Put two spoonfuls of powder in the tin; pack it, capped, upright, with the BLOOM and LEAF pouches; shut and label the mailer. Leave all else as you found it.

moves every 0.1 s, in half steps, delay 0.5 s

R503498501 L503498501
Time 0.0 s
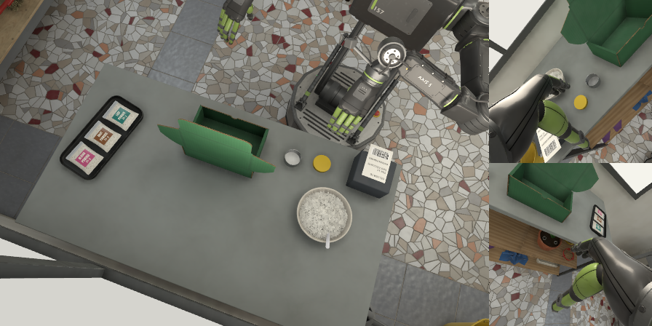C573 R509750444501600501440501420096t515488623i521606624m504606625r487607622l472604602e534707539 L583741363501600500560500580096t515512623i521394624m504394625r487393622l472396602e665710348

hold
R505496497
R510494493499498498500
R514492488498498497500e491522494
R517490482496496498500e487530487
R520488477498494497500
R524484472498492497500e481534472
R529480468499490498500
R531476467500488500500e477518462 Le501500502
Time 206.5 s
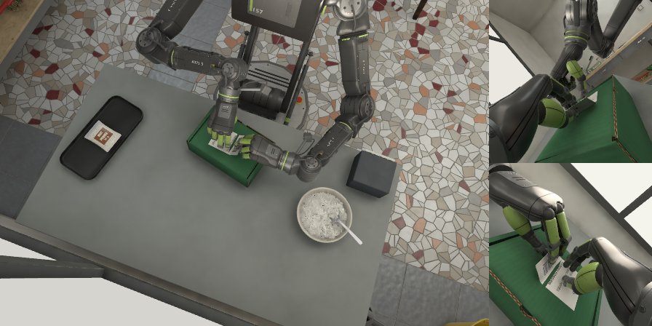C573 R498762351494597475476475406013t514533624i524562626m506562626r490540566l479539560e440742421 L508762345428565523558575470000t515460624i523448625m506448625r490457556l478458551e604761378

Rt504495501 L504498499t501507500r500502505l500501504
L508498497t501504500r500500504l500500503
L512498497t501502500r500500504l500500502
L515498497
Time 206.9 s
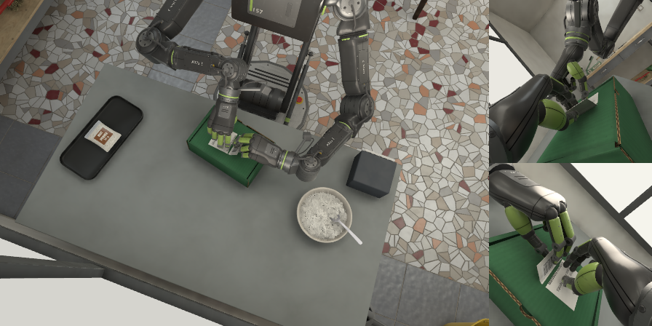C573 R498762351494597475476475406013t514533624i524562626m506562626r490540566l479539560e440742421 L507761346428565523558575470007t514465624i524443625m506443625r490458557l478458551e604761378

Rt500494502 L515500497t501501501r500500502
Rt498494502 L515498497l501500501
Rt497493502 L517498496t502500501r500500501
Rt496493502 L518498495
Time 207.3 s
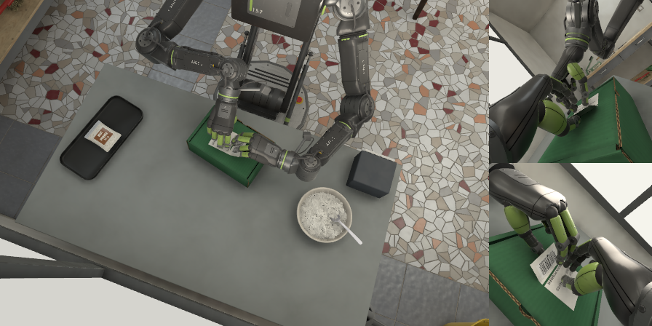C573 R497763350494597475476475406013t516533624i524562626m506562626r490540566l479539560e440742421 L507761346428565524558575470022t515474624i523437626m506436625r490460563l478460557e604761378

Rt495492502 L518500495l500501501
Rt494492502 L518498495t501501500
Rt493492501 L517498496
Rt493492501
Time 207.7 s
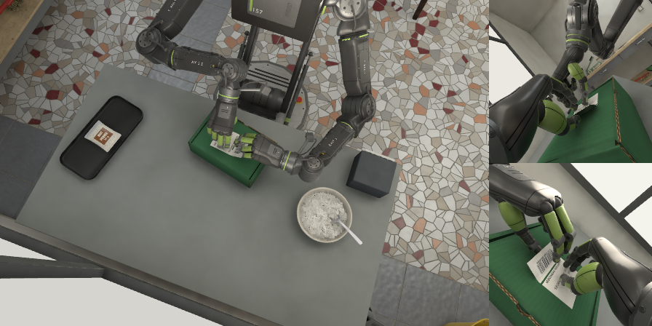C573 R498763350494597475476474406012t520534624i524562626m506562626r490540566l479539560e440742421 L510761345428565524558576470021t515473624i523437626m506436625r490460565l478460558e605761378

Rt493491501 L508498497
Rt493491501 Lt500502500
Rt493491501
hold
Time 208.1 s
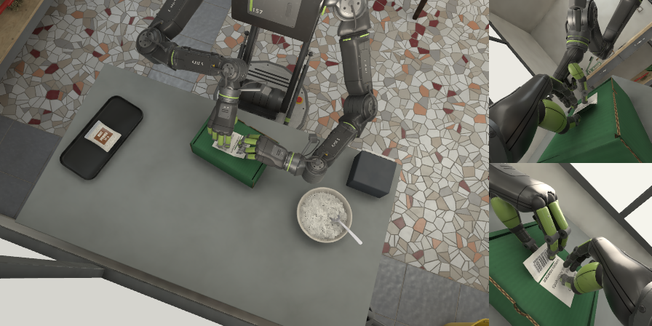C573 R498763350494597475476474406013t518534625i524562626m506562626r490540566l479539560e441742421 L512761344428565524558576470019t516471625i523437626m506436625r490460566l479461559e607760378

Rt493491501 L504496499
Lt499502500
Rt493490501
hold
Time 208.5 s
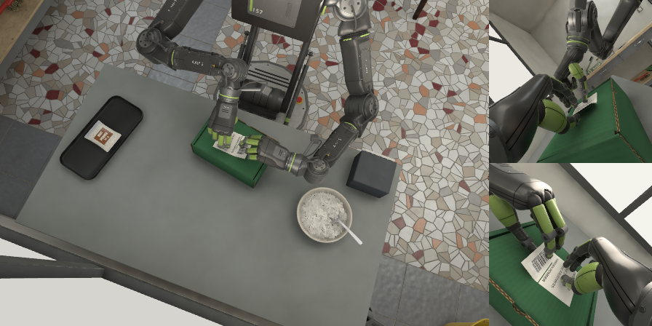C573 R498763350495597475476474406013t516533624i524562626m506562626r490540566l479539560e441742421 L513761344428565524558576470019t516471624i523437626m506436625r490460566l479461559e607760378

Lt499500500
Rt493490502 Lt500499500
hold
Lt500498500
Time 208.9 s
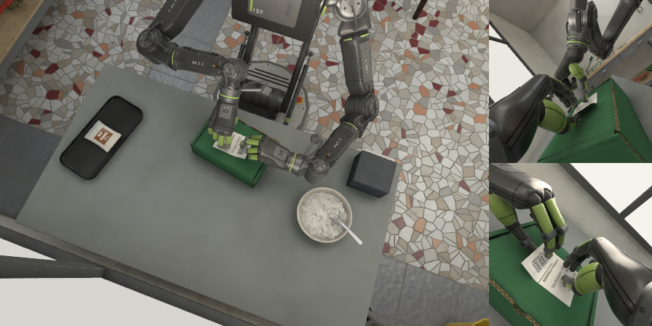C573 R498763350494597475476474406013t516533624i524562626m506562626r490540566l479539560e441742421 L514761344428565524558576470019t516471624i523437626m506436625r490460566l479461559e607760378

Lt500499500
hold
Rt493489502
hold
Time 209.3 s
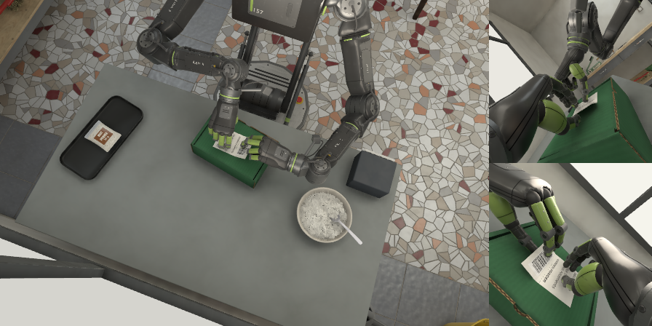C573 R498763350494597475476474406013t515533624i524562626m506562626r490540566l479539560e441742421 L514761343428565523558576470020t515472624i523437626m506436625r490460566l479461559e608760378

Rt493489501
Rt493488501
hold
R492516506
